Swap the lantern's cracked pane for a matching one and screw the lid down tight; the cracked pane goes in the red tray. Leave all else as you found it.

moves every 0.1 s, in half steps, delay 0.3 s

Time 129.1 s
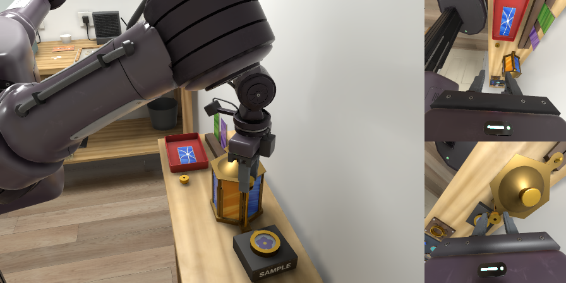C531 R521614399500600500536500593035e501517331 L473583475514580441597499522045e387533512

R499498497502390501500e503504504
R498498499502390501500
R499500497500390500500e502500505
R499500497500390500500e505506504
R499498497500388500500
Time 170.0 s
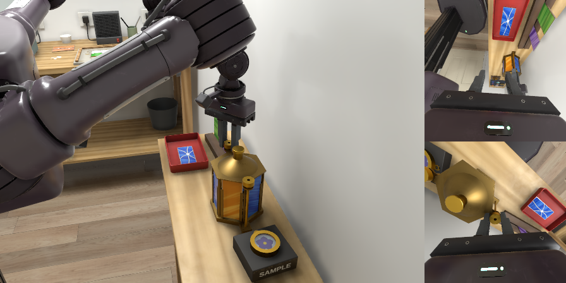C531 R512614436500600500427500568023e501524364 L473583475514580441597499522045e386533512

R501500494501612498500e498500504
R501500494500612500500e498502504
R501498494500610500500e498500504
R501498494500610500500e498498504
R499500493500610500500e501504503
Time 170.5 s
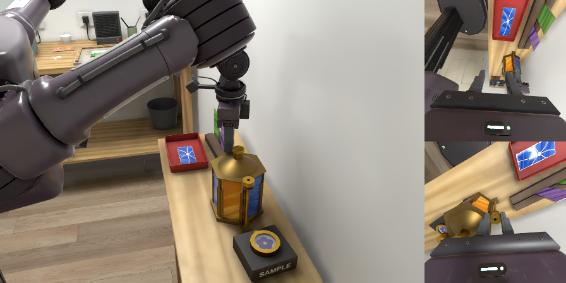C531 R512614436500600500522500598023e501524364 L473583475514580441597499522045e387533512

R499500493500612500500e501504503
R499500493500610500500e503506504
R499500493500610500500e500502504
R497498492500612500500e500502504
R497500492500610500500e498500504
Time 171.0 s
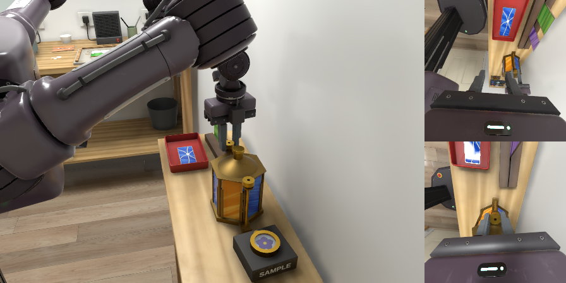C531 R512614436499600500595500530023e501524363 L473583475514580441597499522045e387533512

R497500492500610500500
R496500494500610500500e506518505
R496500494500604500512e501506507
R498500495500564500500
R498500495500522500500
